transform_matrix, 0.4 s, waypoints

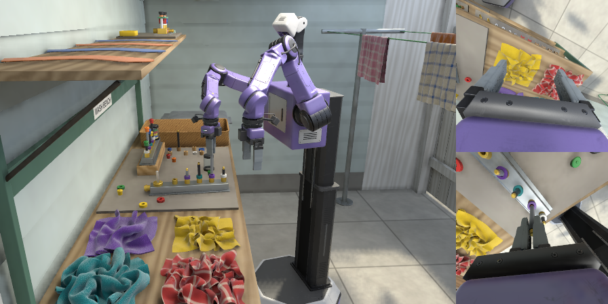R 448 24 195, 0 -1 -100, -66 -75 0, 11. L 405 426 291, 0 0 -100, 0 100 0, 94. Base. Camera 823 1552 749, -27 -90 -33, -96 28 0
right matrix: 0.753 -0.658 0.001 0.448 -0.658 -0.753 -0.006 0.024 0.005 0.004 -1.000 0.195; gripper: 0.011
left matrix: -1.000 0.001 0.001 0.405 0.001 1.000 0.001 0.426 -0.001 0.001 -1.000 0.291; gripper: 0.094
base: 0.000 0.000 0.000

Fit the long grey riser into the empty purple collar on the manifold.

right matrix: 0.753 -0.658 0.002 0.448 -0.658 -0.753 -0.005 0.024 0.005 0.002 -1.000 0.170; gripper: 0.000
left matrix: -1.000 0.001 0.000 0.405 0.001 1.000 0.001 0.426 0.000 0.001 -1.000 0.291
base: 0.000 0.000 -0.001
